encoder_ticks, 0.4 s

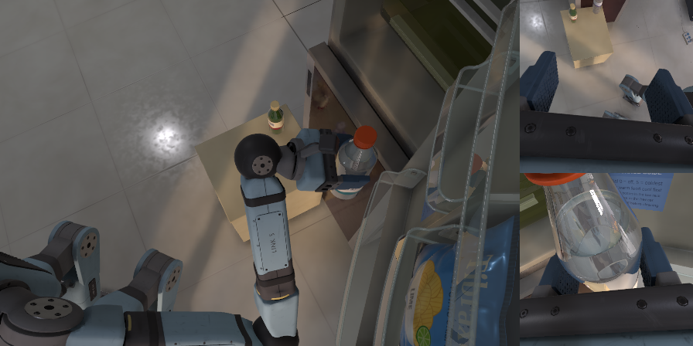R joints 22 53 11 119 -9 -105 -134, 486 -677 1129, 35 -88 -31, -93 -37 1, 61. L joints 98 27 -47 98 -79 86 14, 526 64 1364, 25 -72 -65, -92 -39 8, 94. Torso joints 206. Camera 214 -645 1732, 32 19 -93, 32 -94 -8
2298,2656,2178,3406,1949,854,519,61,3168,2356,1518,3164,1144,3024,2205,94,206

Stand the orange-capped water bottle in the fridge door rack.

2307,2667,2180,3375,1940,864,527,50,3168,2357,1518,3165,1145,3024,2205,94,206
